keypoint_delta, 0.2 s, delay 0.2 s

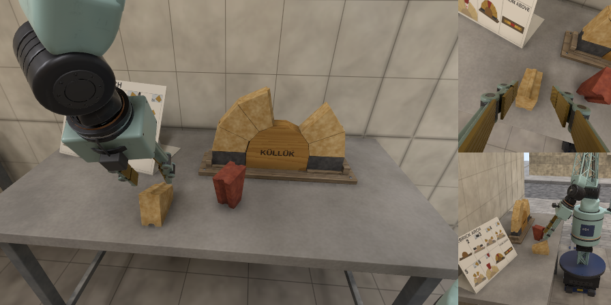R -188 362 474, 1 86 51, 100 -5 6, 71. Camera 514, 0 53 85, 100 0 0

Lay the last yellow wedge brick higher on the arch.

R480526472510491521509500493
